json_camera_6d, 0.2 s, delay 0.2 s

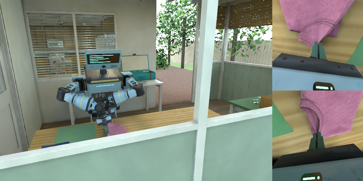R -229 329 1424, 24 96 16, 92 -28 28, 3. L -238 288 1650, 16 95 27, -98 18 -6, 3. Base. Camera 1547, -2 -96 -26
{"right": {"position": [-0.229, 0.329, 1.424], "rotation": [-0.308, -0.079, 0.948, 0.920, -0.279, 0.276], "gripper": 0.003}, "left": {"position": [-0.238, 0.288, 1.650], "rotation": [0.102, 0.260, -0.960, -0.983, 0.177, -0.056], "gripper": 0.003}, "base": [0.000, 0.000, 0.000]}

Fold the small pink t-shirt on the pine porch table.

{"right": {"position": [-0.205, 0.290, 1.423], "rotation": [-0.318, -0.080, 0.945, 0.929, -0.224, 0.294], "gripper": 0.004}, "left": {"position": [-0.231, 0.269, 1.646], "rotation": [0.144, 0.259, -0.955, -0.984, 0.144, -0.110], "gripper": 0.002}, "base": [0.000, 0.000, 0.000]}
